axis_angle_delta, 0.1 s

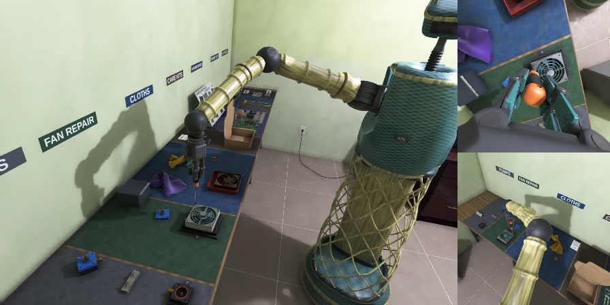R 822 -650 238, 0 0 -100, 26 97 0, 31. Base. Camera 1503 0 858, -71 -51 -48, -61 79 6

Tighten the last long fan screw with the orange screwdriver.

position: -0.1 0.1 0.0; rotation: 0.00 -0.01 1.00 27.6; gripper: 0.0
base: 0.0 0.0 0.0
